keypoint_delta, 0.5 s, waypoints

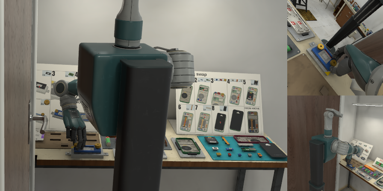R -196 727 1655, 1 100 -5, 50 -4 -86, 29, tips 15 25 124, 24 69 125, 6 69 126, -10 40 66, -21 39 60. Base. Camera 768, 3 29 96, 100 -9 0

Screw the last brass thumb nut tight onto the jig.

R497500497483499487531499526t500500500i500500500m500501499r500500500l501500500 B500500500
